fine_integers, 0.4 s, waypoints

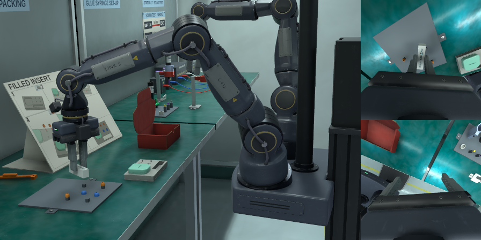R 449 -267 1077, 14 10 -98, 60 -80 0, 110. L 472 478 925, 1 1 -100, -40 -92 -1, 17. Base. Camera -254 1451 1321, 39 -89 -23, -92 -40 -3
44910,-26720,107739,-29180,-9766,-2558,11000,47214,47786,92507,-30676,6377,-126,1712,0,0,0

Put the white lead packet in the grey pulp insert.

44967,-26700,107714,-29179,-9766,-2568,11000,41242,36457,92507,-28021,14299,-53,1312,-2,6,4
